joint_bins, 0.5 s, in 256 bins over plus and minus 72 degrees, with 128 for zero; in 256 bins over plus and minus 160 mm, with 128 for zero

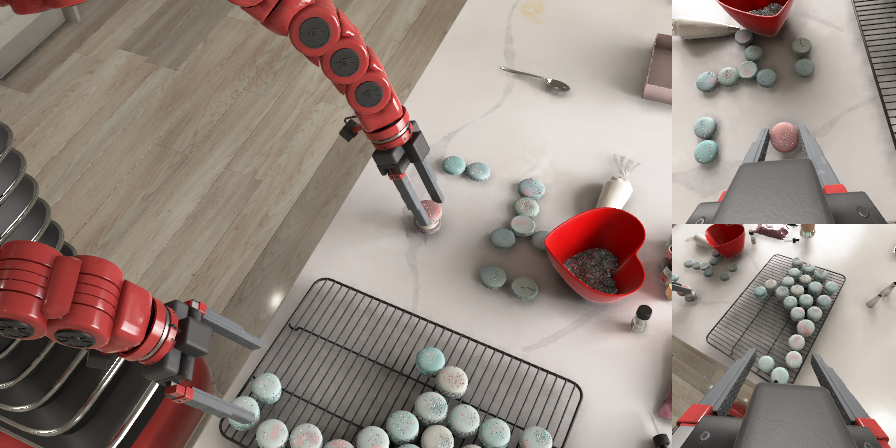R joints -2 13 28 25 74 -33 -1, 676 -186 156, 50 32 -81, 38 -92 -13, 80. L joints -31 38 34 -13 -5 -8 -38, 747 240 46, 48 -3 -88, -6 -100 0, 42. Torso joints 782. Camera 991 -547 988, -30 57 -77, 90 43 -3

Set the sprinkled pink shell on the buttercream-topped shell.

128 128 128 128 128 128 128 255 128 126 126 129 136 128 124 125 128
